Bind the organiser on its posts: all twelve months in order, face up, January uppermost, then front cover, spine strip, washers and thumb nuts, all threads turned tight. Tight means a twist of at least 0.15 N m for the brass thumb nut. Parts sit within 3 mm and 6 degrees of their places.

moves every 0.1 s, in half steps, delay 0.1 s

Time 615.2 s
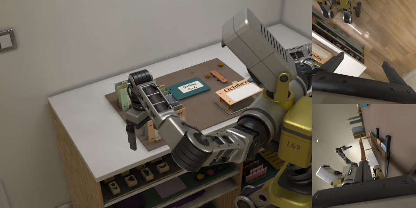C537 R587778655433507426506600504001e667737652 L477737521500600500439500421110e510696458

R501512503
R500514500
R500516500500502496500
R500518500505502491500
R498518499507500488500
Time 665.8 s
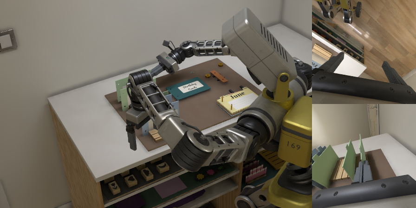C537 R477769666417534457454500589001e588739662 L477737521500600500439500421110e510696458

R541426525480506498500
R552428534472506496500
R560430536468506496500
R569440528467506493500
R582452517467506488500e573472516
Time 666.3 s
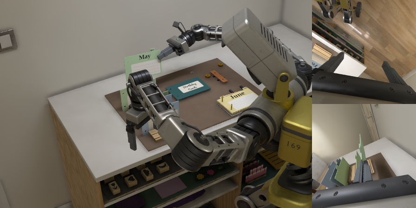C537 R490749674415527455460522589001e600731666 L477737521500600500439500421110e510696458

R594466509469504482500
R600474502470500481500
R600480497470500481500
R601484495470500481500
R601496488470498481500
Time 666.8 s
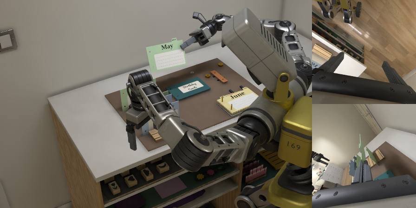C537 R516741675418526449469553579001e623726669 L477737521500600500439500421110e510696458

R598514482469498482500
R593530477467498481500
R591542473467496481500
R588548470468496484500
R588550470468498484500
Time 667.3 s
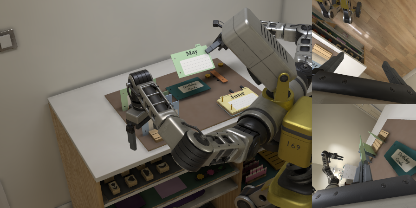C537 R543747669423523440479579557001e645730665 L477737521500600500439500421110e510696458

R588548470469498482500
R588546470469496482500
R588548470466496483500
R588548470467496481500
R586548466470496481500e546512464
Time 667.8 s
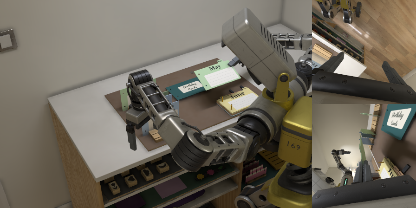C537 R567761660428515433493595529001e662735656 L477737521500600500439500421110e510696458

R584550465471494481500e541512464
R573550468475494483500e530510471
R558548475481494485500
R537542484487496490500
R517530494494498494500
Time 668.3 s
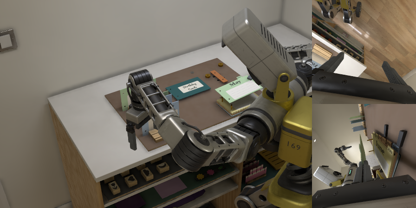C537 R587774652433509427507600506001e672738648 L477737521500600500439500421110e510696458

R504516498
hold
hold
hold
R502504501
R502510501
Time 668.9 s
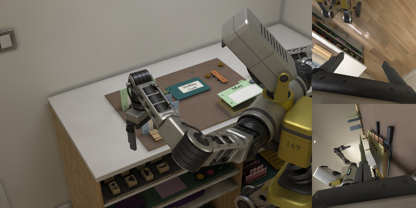C537 R588777651433510426509599505001e671738648 L477737521500600500439500421110e510696458

R502516501
R499518502
R499520502502502497500
R498520499504502493500
R499512497503500495500
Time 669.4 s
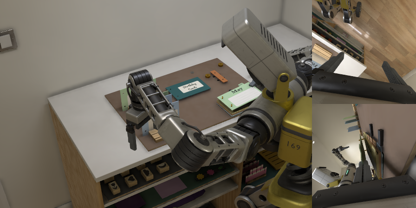C537 R588782652433511427511599506001e670737650 L477737521500600500439500421110e510696458

hold
hold
hold
R500500500500500500516
hold
hold
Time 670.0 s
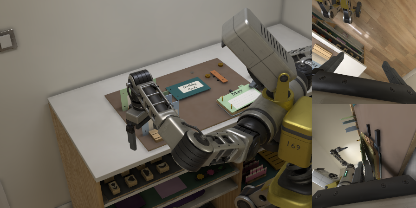C537 R588783651433513427512599507017e670737650 L477737521500600500439500421110e510696458

hold
R502500504502500501500
R507502508503500502500
R514502515506500501500
R526500526506498501500
R530488533506498501500
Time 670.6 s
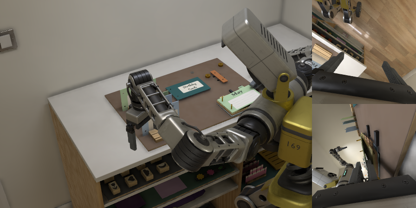C537 R590783653433515427511599509017e670737650 L477737521500600500439500421110e510696458

R525472533
R510464522505500503500
R484464507511500509500
R457472494518498513500
R435486484525496517500
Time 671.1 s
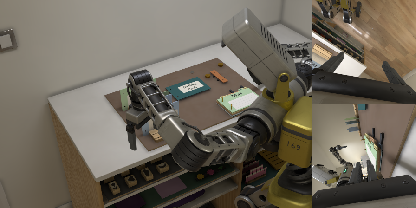C537 R593776660433517428508598516017e672737648 L477737521500600500439500421110e510696458

R425494478529496521500
R421494478529496521500
R422496479530498519500
R422496479530498519500
R422496479532498520500
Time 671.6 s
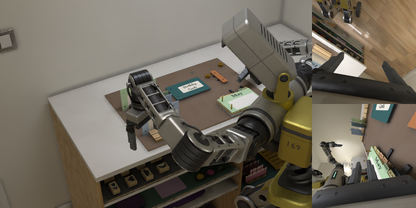C537 R573774654432524431490590542017e666737653 L477737521500600500439500421110e510696458

R421496478532498520500
R422496476530498519500
R423496474530498519500
R423496474530498519500
R424496475530498519500
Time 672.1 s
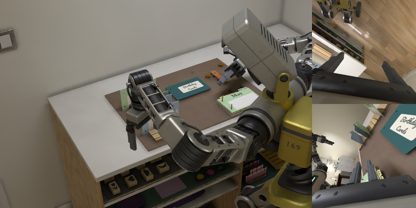C537 R551772648428531437473570566017e656735660 L477737521500600500439500421110e510696458

R423496477530498519500
R423496477530498519500e443490520
R424498475530498519500e442490518
R425498474532498520500e442494518
R427496475532498520500e439496514
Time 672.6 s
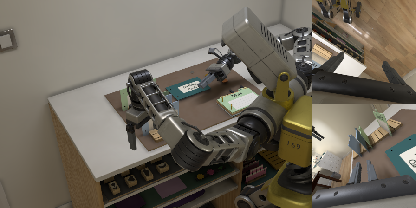C537 R530771641424535445460542582017e641733666 L477737521500600500439500421110e510696458

R427494475530498519500
R429498476529500519500
R430500477529500519500
R435502477523500516500
R442506476515500511500
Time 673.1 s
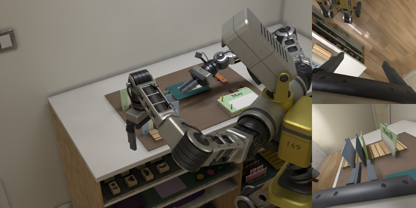C537 R510771634418535454454509588017e624733669 L477737521500600500439500421110e510696458

R453512478509500505500
R459514479
R468512484
R479510488
R490506494
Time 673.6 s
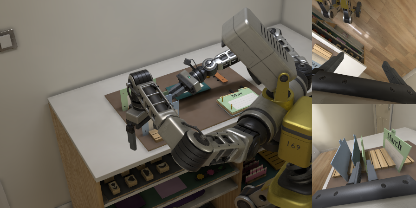C537 R497774629417535457454499589017e610734669 L477737521500600500439500421110e510696458

hold
hold
hold
R500500500500500500483
hold
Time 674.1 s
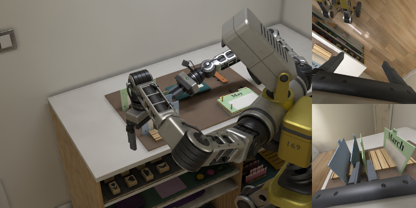C537 R495774628417535457454500589015e608734668 L477737521500600500439500421110e510696458

hold
hold
R502494501
R503484502
R506468506497500501500
R513452510496500500500
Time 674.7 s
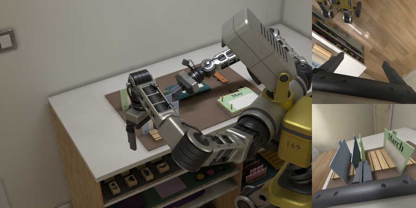C537 R496773628417535457454500589001e608733668 L477737521500600500439500421110e510696458

R525448521493502496500
R535456536483502493500
R546470549474504490500e556492502
R554480558471504486500e557498500
R558484556469504485500
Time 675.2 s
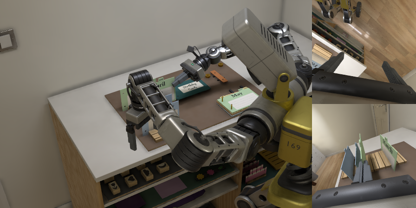C537 R503761636418533454456513589001e619727669 L477737521500600500439500421110e510696458

R562490553467504486500
R566496549467502486500
R572500543468502484500
R574500540469502482500
R572500539468502484500
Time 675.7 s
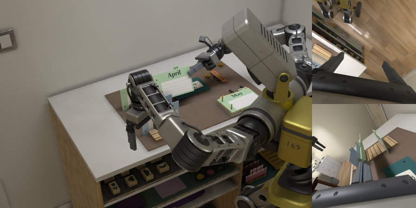C537 R522759650420529447463546581001e635730667 L477737521500600500439500421110e510696458

R573504534468500484500
R576510525469500482500
R576516511470500481500
R578520500470500481500
R578522496469498482500
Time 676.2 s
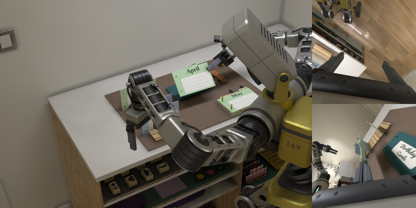C537 R543761657424525439474573563001e649733663 L477737521500600500439500421110e510696458

R577524493470498483500
R577524493470498481500
R577522493470498481500
R577524493470500481500
R577524493470500481500
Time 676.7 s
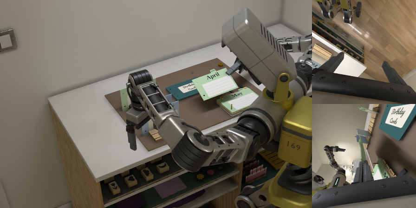C537 R564767656429519432488592538001e662736656 L477737521500600500439500421110e510696458

R577522491469498482500
R574520487469498485500e529510473
R563522485473498487500e525508475
R546524487478498490500e511506488
R528524491485498494500
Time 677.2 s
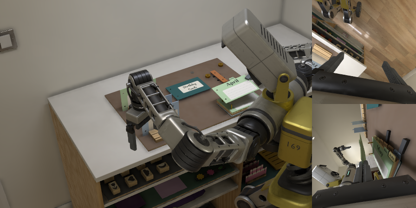C537 R585773653432510428503599510001e671738649 L477737521500600500439500421110e510696458

R514520496
R504514498
R500506500
hold
hold
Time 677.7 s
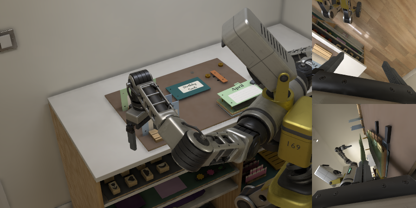C537 R589778651432507427506600503001e671738649 L477737521500600500439500421110e510696458

hold
R499504502500498500500
R499510502
R500514500
R500516500
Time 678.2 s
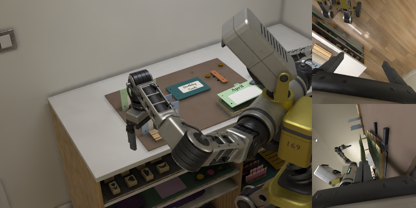C537 R589779652433507426506600504001e670738650 L477737521500600500439500421110e510696458

R500516500503500495500
R500514500503500490500
R500508500
R500502500501500498500
hold
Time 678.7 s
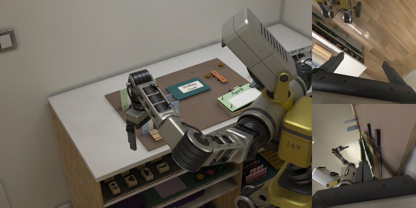C537 R589783652434511426510599505001e669737650 L477737521500600500439500421110e510696458

hold
R500500500500500500516
hold
hold
hold
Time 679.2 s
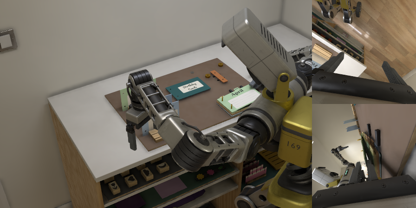C537 R589783652434511426511599506017e669737650 L477737521500600500439500421110e510696458

hold
R502502504504500500500
R508502509507500499500
R520500521507500499500
R528494532507500499500
R527478534506500501500
R520466530503498502500
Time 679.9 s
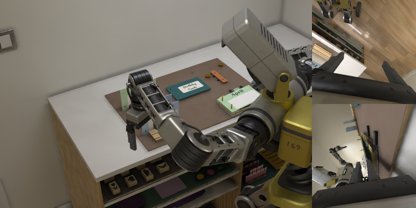C537 R592782656434515427511599511017e670737649 L477737521500600500439500421110e510696458

R494464519509498505500
R466468511515498511500
R440478505522496515500
R420490503529496519500
R411496503530496519500
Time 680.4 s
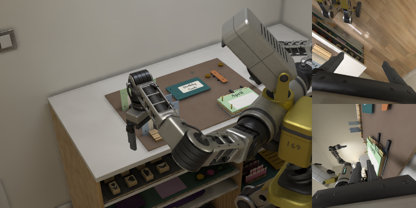C537 R588774661434519428503597523017e669737651 L477737521500600500439500421110e510696458

R411498503529496521500
R411496503529496521500
R412496501530498519500
R413498499532498520500
R411498498532498520500
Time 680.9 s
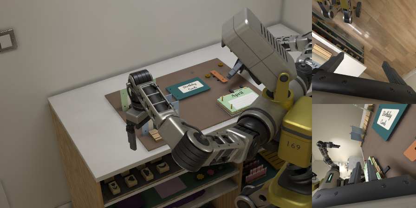C537 R563773662432527432484585550017e656735660 L477737521500600500439500421110e510696458

R411498498530498519500
R412498496530498519500
R413496495530500519500
R412496496530500519500
R412498496530498519500
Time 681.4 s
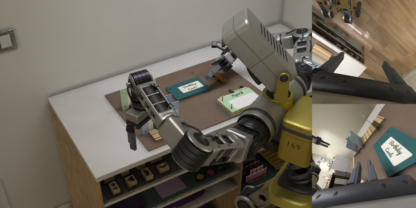C537 R539772661428533439468562571017e642734666 L477737521500600500439500421110e510696458

R412496494530498519500e439496511
R412496494532500520500e438494508
R413496495532500520500
R413496495530500519500
R414496493529500521500
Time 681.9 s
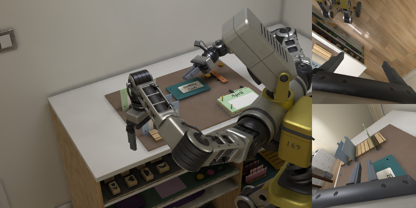C537 R514771659423536448458532585017e624734669 L477737521500600500439500421110e510696458

R417498492528498520500
R420500491527498518500
R431504488518500513500
R443508484511500509500
R454514481
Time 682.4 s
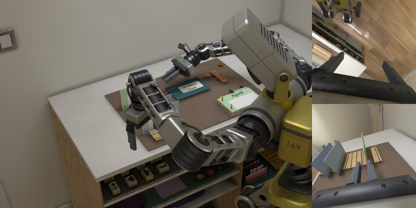C537 R492771657417535456454503589017e607737668 L477737521500600500439500421110e510696458

R462514481
R473512487
R483506493
R493502496
hold
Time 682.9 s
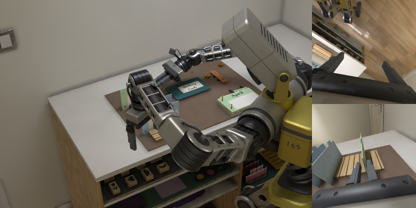C537 R482774653417534456453500588017e598740666 L477737521500600500439500421110e510696458

hold
R500500500500500500483
hold
hold
hold
